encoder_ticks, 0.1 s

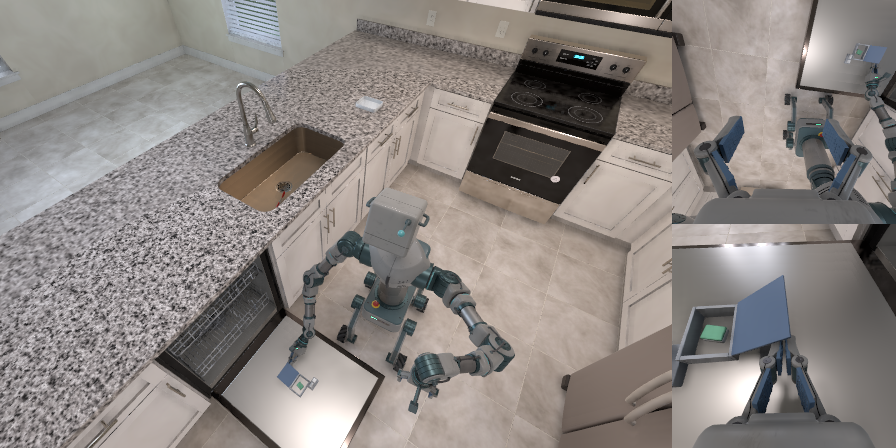R joints 43 32 -64 53 -57 -29 -53, 579 -360 221, 81 -14 -57, -16 -99 2, 3. L joints 138 41 -80 86 107 -115 50, 571 239 918, -1 0 -100, 0 -100 0, 96. Torso joints 66. Base. Camera 930 132 2086, -57 -31 -76, -47 88 0
2540,2414,1322,2648,1402,1715,1443,3,3623,2520,1135,3032,3264,736,2619,96,66,0,0,2048

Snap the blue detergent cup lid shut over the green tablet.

2532,2451,1325,2757,1511,1675,1328,7,3622,2520,1135,3032,3264,736,2619,96,66,0,0,2048
